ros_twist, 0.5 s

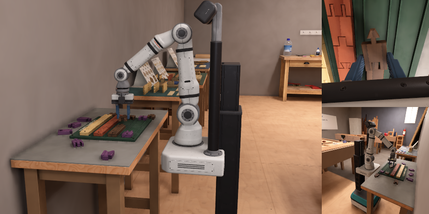R 401 20 67, 0 -1 -100, -99 -13 1, 43. Base. Camera -129 1768 505, 18 -96 -21, -98 -18 0

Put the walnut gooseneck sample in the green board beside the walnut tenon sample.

twist: {linear: {x: -0.003, y: 0.025, z: -0.011}, angular: {x: 0.00, y: -0.01, z: -0.17}}
gripper: {position: 0.034}
cmd_vel: {linear: {x: 0.000, y: 0.000}, angular: {z: 0.000}}
